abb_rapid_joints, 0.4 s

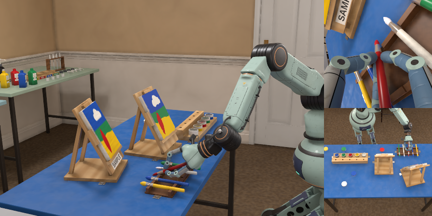R joints -45 46 87 -95 50 -50, 566 364 47, 81 -17 -56, -55 11 -83, 7, tips 0 -10 145, 10 7 146, -10 7 145. Torso joints 177. Base. Camera 427 1634 608, 12 -96 -25, -99 -12 -1
MoveAbsJ [-45.2,46.1,87.2,-94.8,49.8,-50.1], vmax, fine, tool0;
g_MoveTo 7.2;
Set_thumb [0.0,-10.0,144.9];
Set_index [10.3,7.3,145.7];
Set_middle [-10.1,6.7,145.4];
Set_torso [176.7];
Set_base [0.0,0.0,0.0];

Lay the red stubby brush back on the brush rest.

MoveAbsJ [-44.6,46.0,84.9,-87.6,47.4,-56.3], vmax, fine, tool0;
g_MoveTo 0.0;
Set_thumb [0.0,-11.5,145.7];
Set_index [8.1,6.5,144.2];
Set_middle [-6.1,5.7,143.5];
Set_base [0.1,0.0,0.0];
